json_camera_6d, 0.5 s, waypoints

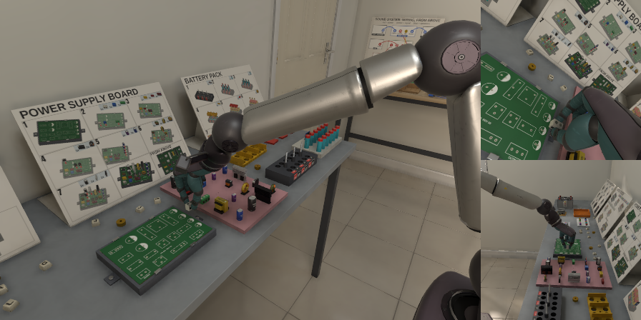R -119 102 692, -3 89 46, -78 -30 54, 1, tips 15 35 124, 16 57 125, 7 45 63, -10 41 57, -22 41 51. Base. Camera 1251, 2 -89 -45
{"arm": {"position": [-0.119, 0.102, 0.692], "rotation": [-0.622, 0.343, -0.704, -0.782, -0.303, 0.544], "gripper": 0.001, "thumb": [0.015, 0.035, 0.124], "index": [0.016, 0.057, 0.125], "middle": [0.007, 0.045, 0.063], "ring": [-0.010, 0.041, 0.057], "little": [-0.022, 0.041, 0.051]}, "base": [0.000, 0.000, 0.000]}

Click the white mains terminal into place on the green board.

{"arm": {"position": [-0.172, 0.161, 0.580], "rotation": [-0.635, 0.339, -0.695, -0.772, -0.316, 0.551], "gripper": 0.000, "thumb": [0.016, 0.048, 0.120], "index": [0.018, 0.045, 0.121], "middle": [0.006, 0.045, 0.062], "ring": [-0.010, 0.043, 0.056], "little": [-0.021, 0.041, 0.051]}, "base": [0.000, 0.000, 0.000]}
